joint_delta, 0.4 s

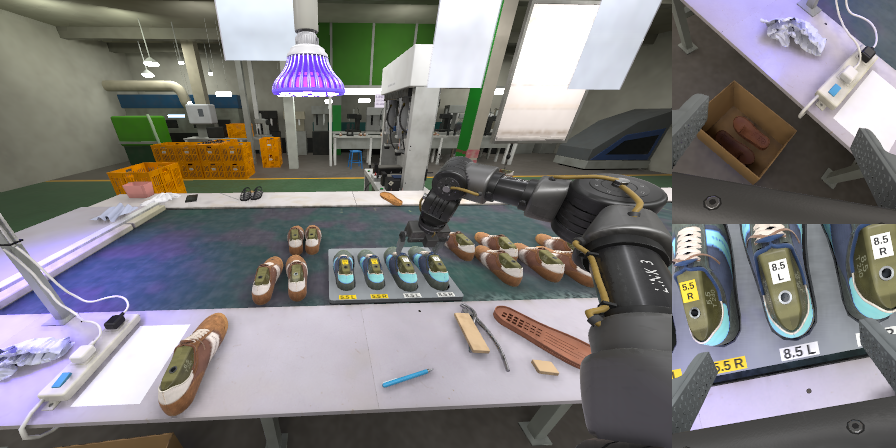R joints 119 58 -115 88 -75 -3 -40, 598 -529 181, 38 -15 -91, -37 -93 0, 110. L joints 45 104 -21 140 -66 -15 -35, 428 511 272, 77 11 -62, 18 -98 6, 110. Torso joints 686. Base. Head -24 26. Camera 134 -37 578, 82 -36 -44, -41 -91 0

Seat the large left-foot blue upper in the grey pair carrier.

R580516451584476521557501 L498499502501499499501500 B500500500
